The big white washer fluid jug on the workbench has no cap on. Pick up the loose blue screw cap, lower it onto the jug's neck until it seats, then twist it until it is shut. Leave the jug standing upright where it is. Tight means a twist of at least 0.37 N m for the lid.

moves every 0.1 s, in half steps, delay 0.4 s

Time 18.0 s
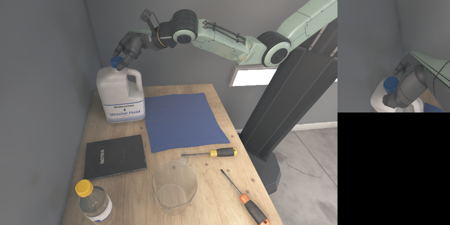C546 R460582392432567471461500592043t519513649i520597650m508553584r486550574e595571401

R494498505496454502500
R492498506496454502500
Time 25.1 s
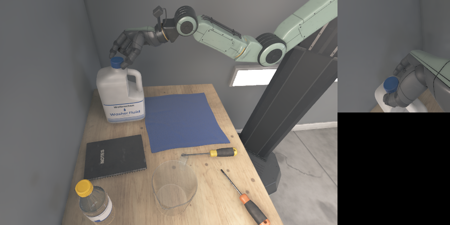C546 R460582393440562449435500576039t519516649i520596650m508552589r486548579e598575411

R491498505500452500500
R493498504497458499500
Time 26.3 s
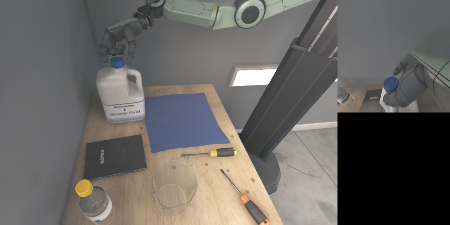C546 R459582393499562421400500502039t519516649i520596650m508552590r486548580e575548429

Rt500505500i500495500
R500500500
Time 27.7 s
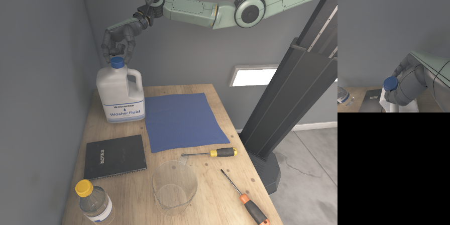C546 R459582393499562421400500502025t519524648i520584650m508552588r486548578e575547429

R505504497500532500500m500500496r500501497
R507504496500538500500i505468490m500500496r500501497
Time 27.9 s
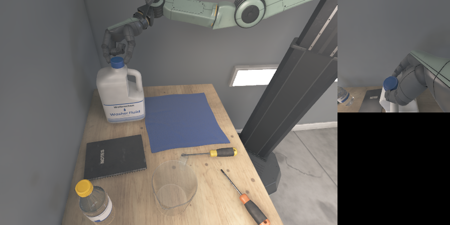C546 R459582393498562421400500502024t519525648i520584650m508552585r486548576e575548429

R507506496500544500500
R507506496500548500500m500501497r500501497
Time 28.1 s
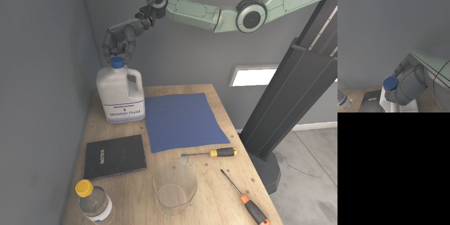C546 R459582393493562422400500509024t519525649i520584650m508552582r486548574e577552428

R508508494500548500500
R505510493500546500500
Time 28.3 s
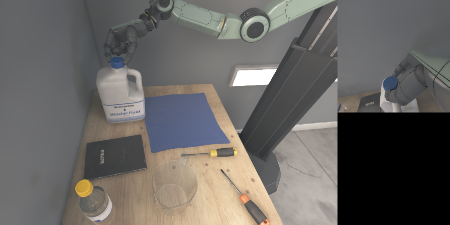C546 R459582393483562423402500522024t519525649i520584650m508552580r486549572e583559426

R505512493500544500500i505469490m500501499r500502498
R505514493499544498500
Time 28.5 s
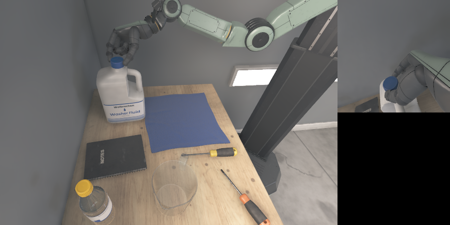C546 R460582393470562427408500538024t519525649i520584650m508552578r486549570e588566422

R503516492501544497500
R503518492501546497500
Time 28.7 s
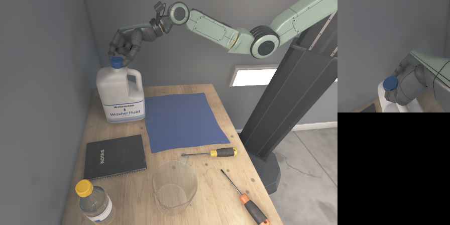C546 R460582393457561434416500554024t519525649i520584650m508553577r486550569e594572418

R502520490501548497500
R500520491501544497500
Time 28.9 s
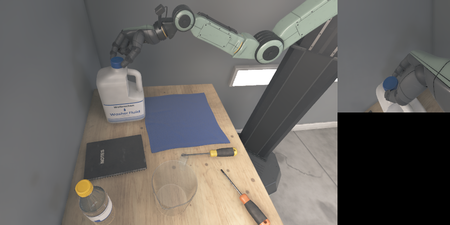C546 R460583393446561442426500568025t520525649i520584650m508553576r486551568e597574414

R498522492501538497500
R497522495503534496500
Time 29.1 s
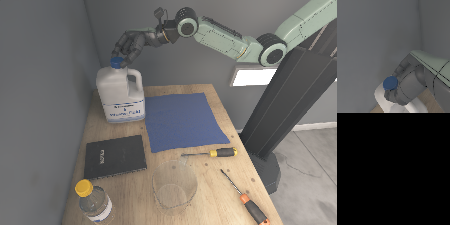C546 R461583393437561451439500579025t520525649i520584650m508554576r486552567e599575410

R497522495502530495500
R495522496502528495500
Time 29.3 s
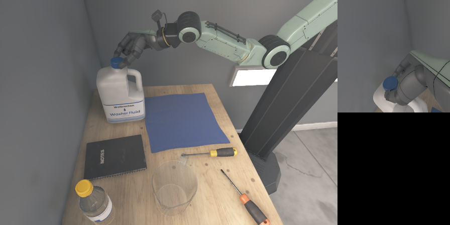C546 R461583392430560462453500588025t519525649i520584650m508554576r486552567e599575405

R495522496503528496500
R495522496501530497500
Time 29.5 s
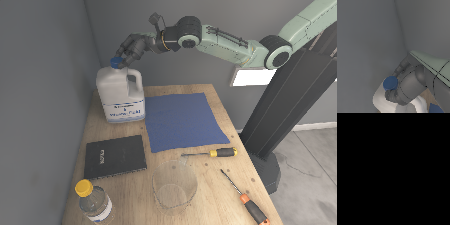C546 R461583392425560471464500593025t519525648i520584650m508554576r486552567e598574402

R494522496500530496500
R494522496502530495500
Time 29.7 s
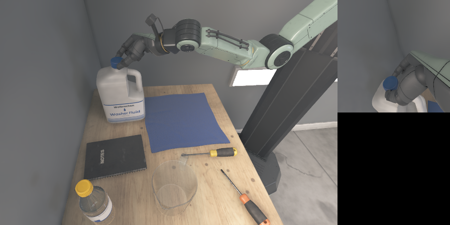C546 R461583392423560479474500596024t518526648i520584650m508554576r486552567e596572399

R494522496502530495500
R493522499503532496500
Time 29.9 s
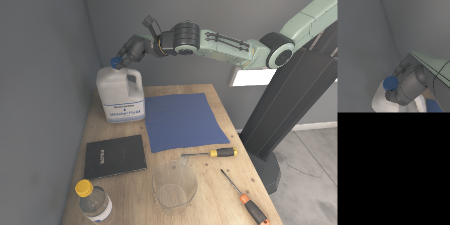C546 R461583392421560486483500598024t518526648i520585650m508554576r486552567e595569396

R493524499503532496500
R494522501502524495500t506530492i505467489
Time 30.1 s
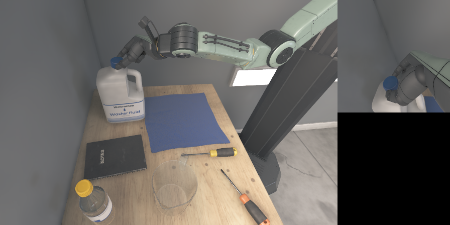C546 R461583391420560493492501600024t517526648i520585650m508554576r486552567e592566393

hold
hold
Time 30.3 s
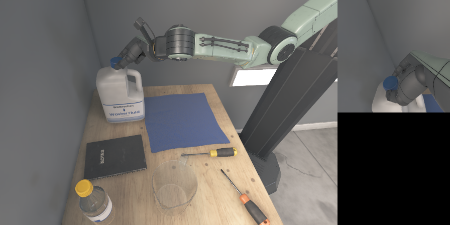C546 R461583391420560501502501600024t517527648i520585650m508554576r486552567e589562390

hold
R497516508t504520496i502478494
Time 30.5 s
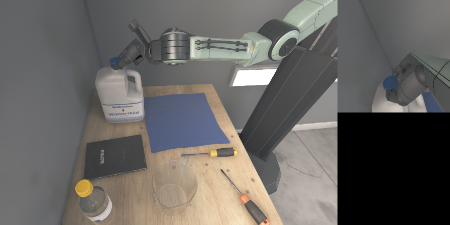C546 R461583390420560508511501599024t517527648i520585650m508554576r486552567e586557387

R497510508t501505499i500495499
R497506508t500499500i500501500
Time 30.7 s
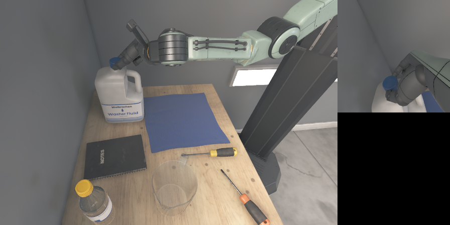C546 R461583390421560509512501599024t518526648i521585650m508554576r486552567e584554386

R496502506
R496500506t500501500i500502500
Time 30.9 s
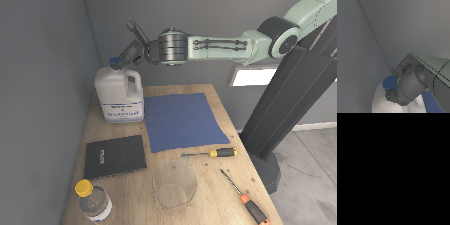C546 R461583390421560509512501599024t518526648i521584650m508554576r486552567e584554386

Rt501501500i500502500
Rt501499500i500504500
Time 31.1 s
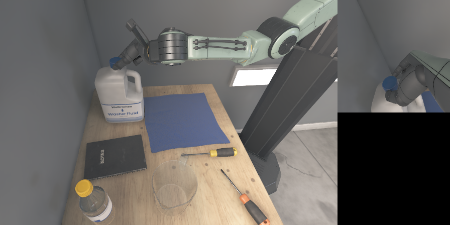C546 R461583391421561509513501599026t518525648i520585650m508554576r486552567e584554386

R497502504t503496501i500508500m500499505r500498505
Rt503492501i499510500m500498508r500497507
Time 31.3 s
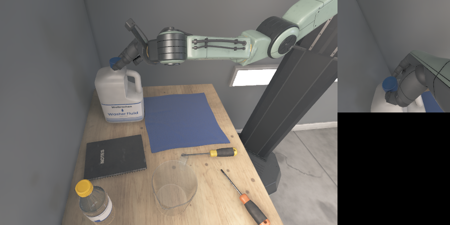C546 R461583391422561510514501599028t517522648i521585650m508554576r486552567e584554386

Rt504488500i499511499m500499510r500497509
Rt501488500i499510500m500500508r500499507
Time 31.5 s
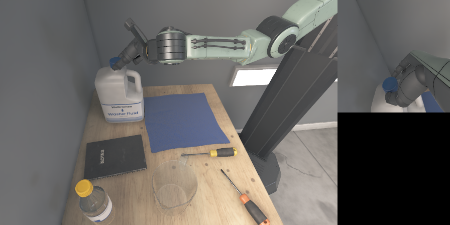C546 R461582391422561511514500599030t516521648i520587650m508554576r486552567e584554386

R508492498t500494500i500507500r500500505
R519480497t499499500m499500503r500500503
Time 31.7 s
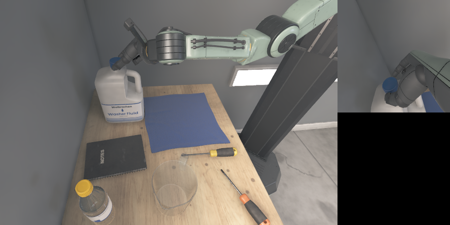C546 R461583391422562511514500599035t518518648i520592650m508553578r486551570e584553386

R533470499
R545462500m500500501
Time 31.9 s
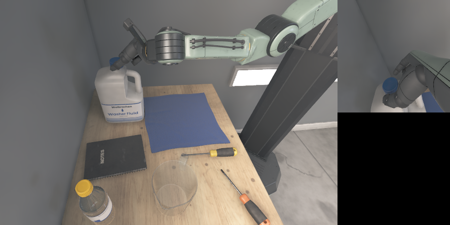C546 R460583392422562511515500599045t520511649i520599650m508552585r486549575e583553386

R556462500
R564464501
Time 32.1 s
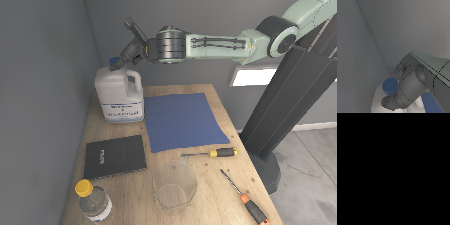C546 R462581391422562511515500599052t520507649i520603650m508552588r486549578e584553386

R563468504
R558476504
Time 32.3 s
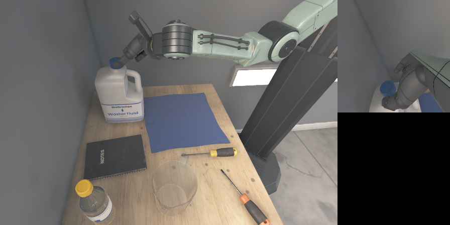C546 R466578391422562511514500599051t519508649i520604650m508552589r487549579e586557386

R547484503
R532490501
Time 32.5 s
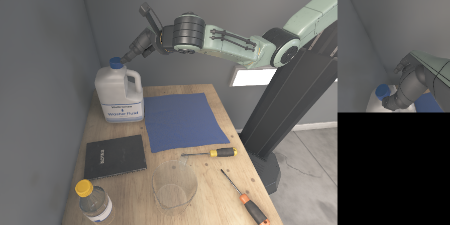C546 R472573391422562511514501599051t519508649i520604650m508552589r487549579e591562386

R517494503
R507498501
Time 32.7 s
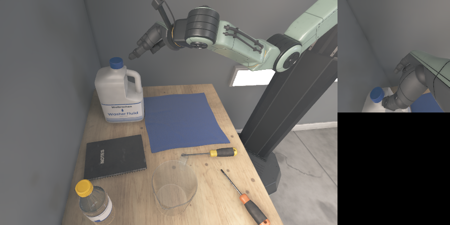C546 R479570392422562511514500599051t519508649i520604650m508552589r487549579e595567387

hold
hold
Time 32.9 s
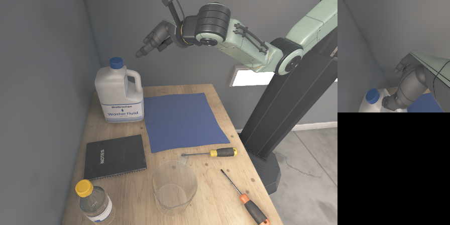C546 R484568392422562511514501599051t519508649i520604650m508552589r487549579e598570387

hold
hold
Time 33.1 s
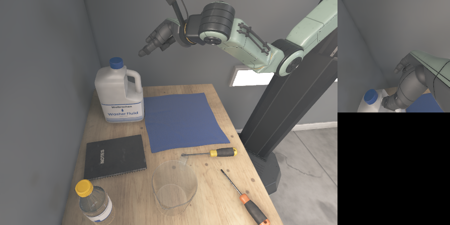C546 R486568392422562511514500599051t519508649i520604650m508552589r487549579e600571388

hold
hold
